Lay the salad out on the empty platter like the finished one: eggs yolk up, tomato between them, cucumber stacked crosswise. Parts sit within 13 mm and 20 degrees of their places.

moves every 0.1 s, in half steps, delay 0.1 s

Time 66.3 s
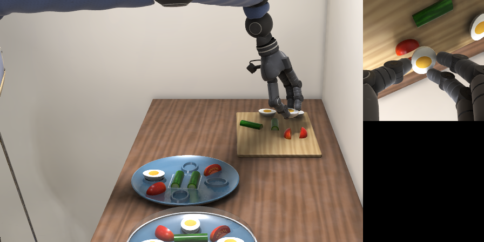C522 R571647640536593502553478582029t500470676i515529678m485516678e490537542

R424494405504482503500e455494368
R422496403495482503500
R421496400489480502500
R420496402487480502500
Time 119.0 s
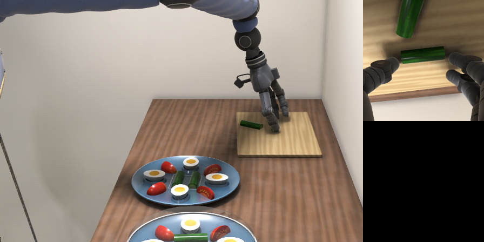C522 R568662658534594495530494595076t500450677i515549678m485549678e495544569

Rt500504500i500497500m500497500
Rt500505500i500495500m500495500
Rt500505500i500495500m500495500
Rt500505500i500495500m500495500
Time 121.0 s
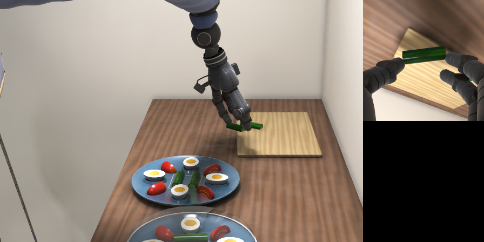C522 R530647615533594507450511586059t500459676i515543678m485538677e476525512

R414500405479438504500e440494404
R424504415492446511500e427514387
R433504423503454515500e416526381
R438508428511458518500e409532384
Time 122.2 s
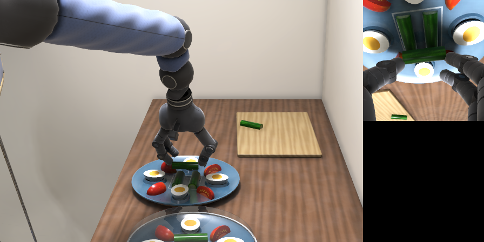C522 R499655579506594534406495533059t500459676i515543678m485538677e436537465

hold
hold
R500502502500502500500
R502508502500504500500
R502512502500504500500
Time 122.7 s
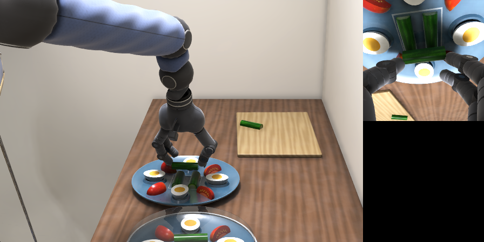C522 R499656578506594534406494534059t500459676i515543678m485538677e436538465

R500512502
R498508502498502500500
R498504502
hold
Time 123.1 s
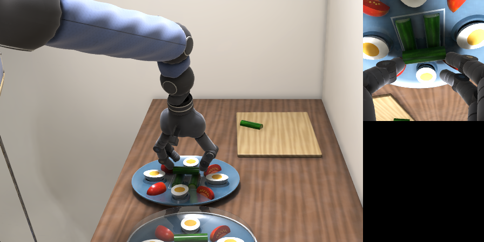C522 R499659578507594533407494536059t500459676i515543678m485538677e437539465

R498498502
R498498502
hold
Rt500503500
Rt500501500i500499500
Rt500499500i500501500m500501500
Rt500498500i500502500m500503500
Rt500496500i500504500m500504500
Rt500495500i500505500m500505500
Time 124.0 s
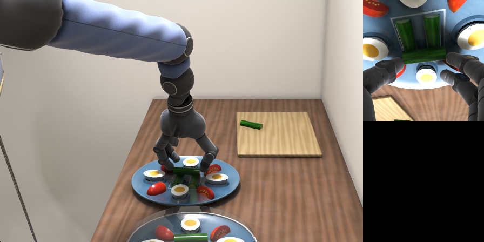C522 R499659578507594533407494536063t500457676i515545678m485540677e437539465

Rt500493500i500506500m500508500
Ri500503500m500507501
R498496502i500501500
hold
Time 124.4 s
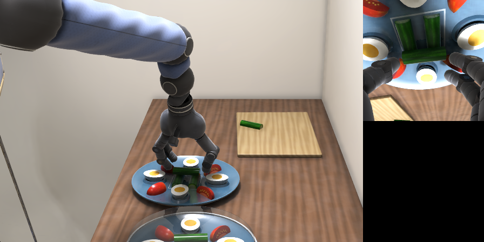C522 R499659578507594533407495536075t500450676i515549678m485548678e437539465

R498492502m500501500
R498476502m500501500
R501456508498500498500e496482499
R518444538489504492500
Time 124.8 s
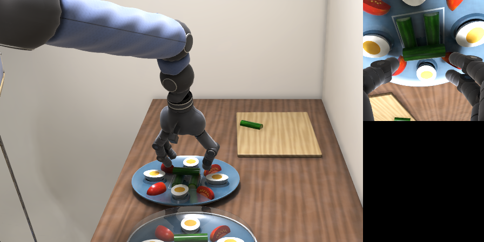C522 R500654579508594533407495536076t500450676i515549678m485549678e437537465

R536446570480510486500
R546462584475514481500e602476596
R545480586471516479500e609506605
R547488588475516479500e606518613
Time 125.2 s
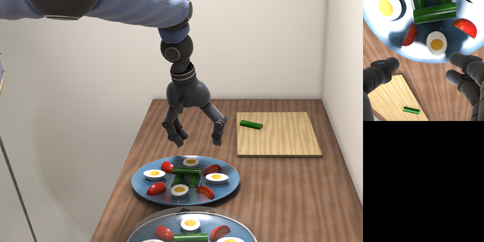C522 R509646595522596515411514544076t500450676i515549678m485549678e457531485

R554492597487518483500e596510621
R558494604496518489500
R562494607503518494500
R562496607509518497500
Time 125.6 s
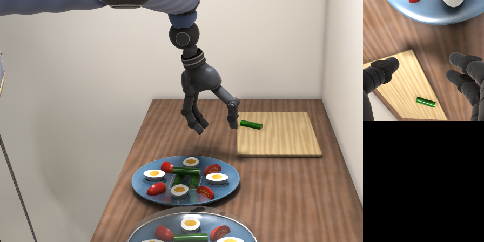C522 R523646617531595507419522554076t500450676i515549678m485549678e476532510

R564498607513516498500e544512583
R564502605516514503500e536520572
R564504605523512510500e528532558
R565510601528510513500e522540547
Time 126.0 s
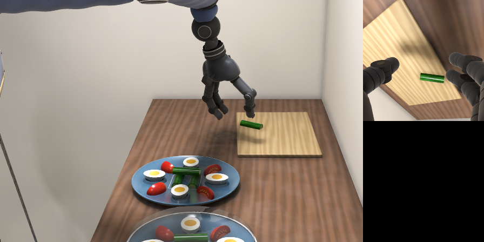C522 R537646641528595514425512565076t500450676i515549678m485549678e485535528

R562518597526508515500e522548549
R552524583520506512500e519560542
R533532555513504506500e513558531
R517530528508502501500
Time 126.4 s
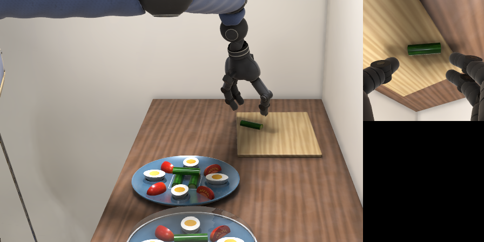C522 R548652659519594526428495570076t500450676i515549678m485549678e489545539

R504516509
hold
hold
R498498502
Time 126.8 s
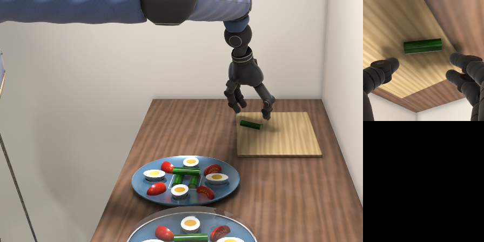C522 R549654660520594528429494570076t500450676i515549678m485549678e489547539

R500502502
R500510502
R500518502
R498524502
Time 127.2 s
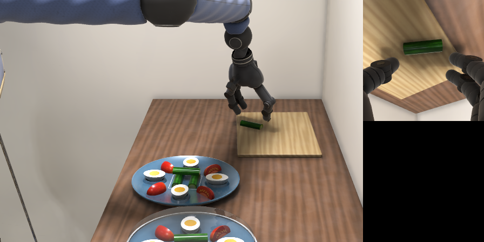C522 R549657660520594528429494570076t500450676i515549678m485549678e490549540

R498524502
R498518502
R498508502
R498502502
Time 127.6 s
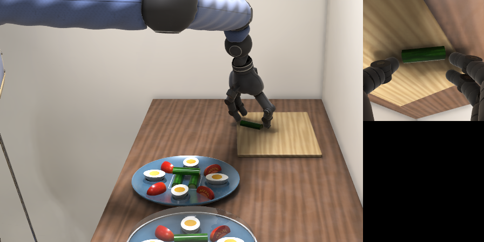C522 R550661660520594528429494570076t500450676i515549678m485549678e490552540

hold
hold
Rt500503500i500498500m500497500
Rt500511500i500489500m500489500
Rt500503500i500498500m500498500
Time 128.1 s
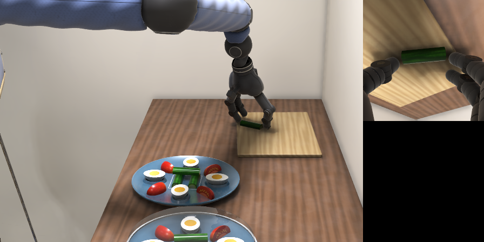C522 R550662660520594528429494570071t500453677i515547678m485546678e490552540

Rt500501500i500499500m500499500
Rt500500501i500499500m500495500
Rt500504500i500496500m500496500
Rt500506499i500495499m500495499
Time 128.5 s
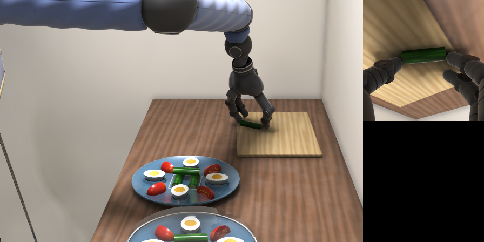C522 R550662660520594528429494570064t500456677i515544678m485541678e490552540

Rt500505500i500495500m500497500
Rt500502500i500498500m500498500
Rt500503500i500496500m500498500
R498496502t500503499
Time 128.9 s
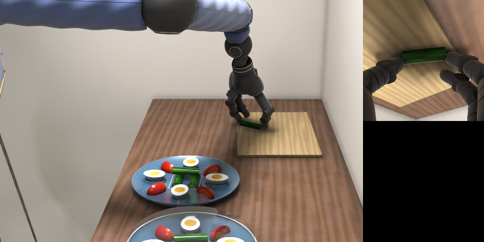C522 R550662660520594528429494570060t500458677i515543678m485538678e490552540

R498476502t500505499i500495499m500497499
R494452497
R477440467495498495500m500498500
R456442429488494490500
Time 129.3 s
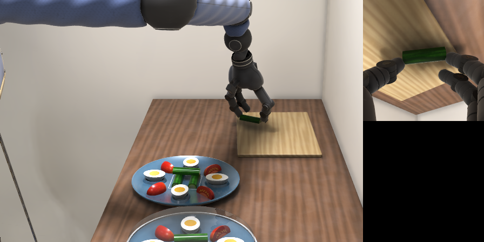C522 R548654657521594527428496569058t500459677i515543678m485536677e488547536

R438454403480492486500e476452439
R430470392472492485500e477452447
R429484388472488487500e472464440
R431494388477486492500e466476431
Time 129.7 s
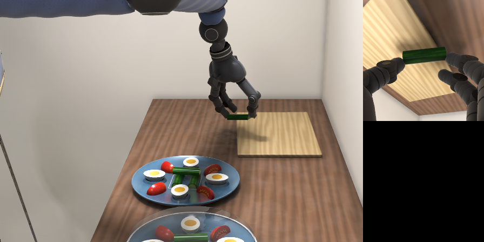C522 R534647633531594513424516563057t500459677i515543678m485535678e482537521

R432498384480484496500
R432496382484482499500
R430498384486482501500
R430500384487482504500e434498403
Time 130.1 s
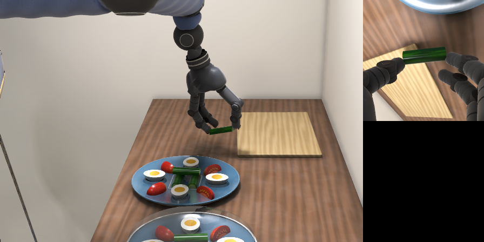C522 R519647607532594506417525550057t500459677i515543678m485535678e471535501

R439500400498482510500e421496396
R450502416511484516500e407510388
R457504421517486519500e398522388
R457508421519486520500
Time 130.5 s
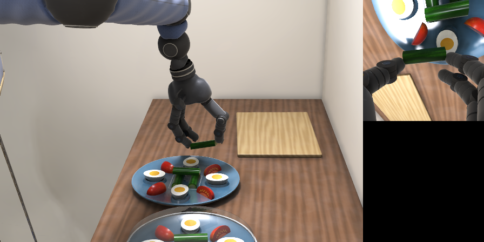C522 R508647587522596515410515540057t500459677i515543678m485535678e451536477

R459510423523486520500
R459514425525488519500
R464520439520492514500
R473526457511494508500
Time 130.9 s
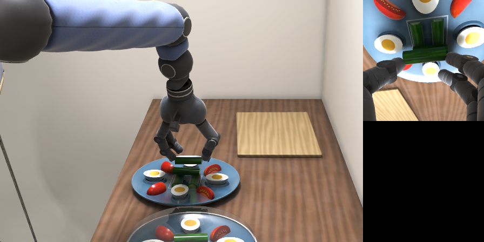C522 R499651571508595532406497533057t500459677i515543678m485535678e430544460

R484520477
hold
R498498502500500500500
hold
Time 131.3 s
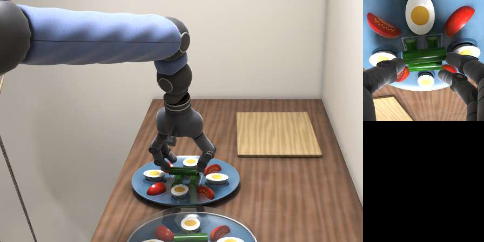C522 R497654568506594533405495531057t500459677i515543678m485535678e426546457

hold
R496502499
R496510497
R496514497
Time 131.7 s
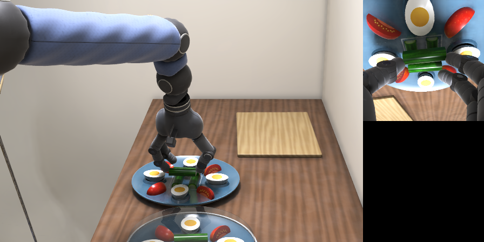C522 R497655567506594534405495531057t500459677i515543678m485535678e426546457

R496516499
R498514502
R498508502
R498502502
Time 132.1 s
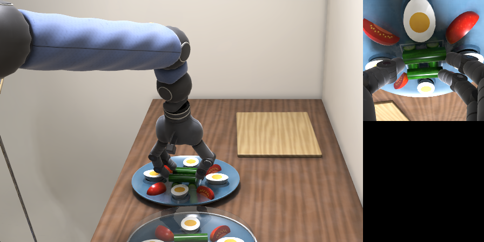C522 R497659567506594534405494531057t500459677i515543678m485535678e426547457

hold
R498498502
hold
Rt500503500
Rt500501500i500498500
Rt500499500i500501500
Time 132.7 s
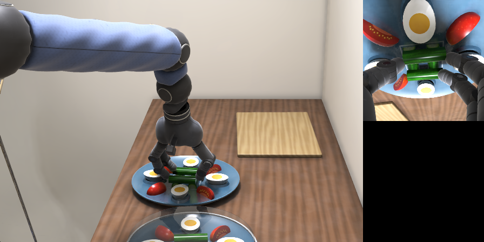C522 R497659567506594534405495531057t500459677i515543678m485535678e426547457

Rt500498500i500502500m500502500
Rt500497500i500503500m500504500
Rt500496500i500504500m500505500
Rt500496500i500504500m500508500
Ri500501500m500507500
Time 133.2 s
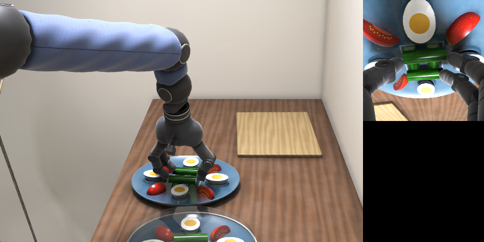C522 R497659567506594534405495531065t500455677i515547678m485539678e426547457

R498494502i500498500
R498482502
R498466502
R496450501e491484496
